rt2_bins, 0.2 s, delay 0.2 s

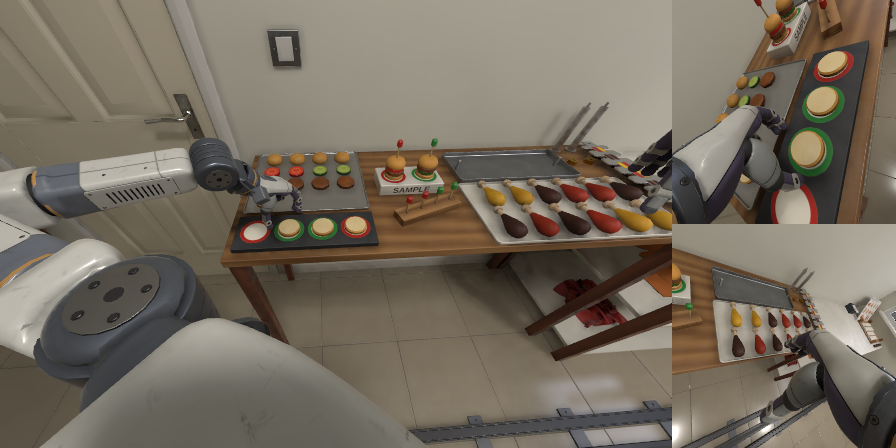R 613 -147 264, 0 0 -100, 100 0 0, 96, tips 15 -12 123, 21 106 124, 4 106 125, -13 107 122, -28 104 102. L 366 416 50, 0 0 -100, -100 6 0, 72, tips 15 -3 124, 24 -90 125, 7 -90 125, -10 -42 62, -22 -40 57. Base. Head 38 47. Camera 113 48 473, 54 42 -73, 61 -79 0

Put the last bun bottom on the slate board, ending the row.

0 128 128 128 128 128 128 0 128 128 128 128 128 128 128 128 128 128 128 128 128 128 128 137 159 127 128 128 128 62 128 128 128 128 128 128 128 128 128 128 128 129 128 128 129 128 128 128 128 128
